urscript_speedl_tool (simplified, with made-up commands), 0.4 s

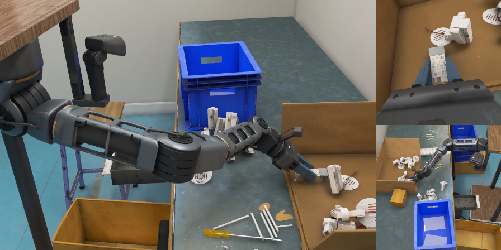R 337 761 1065, 77 64 -8, -10 0 -100, 35. Camera 881, -2 48 88, 100 5 0

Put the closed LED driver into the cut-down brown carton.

speedl(in_tool([0.000, 0.000, 0.000, 0.00, 0.00, 0.00]), a=5)
rq_move(107)
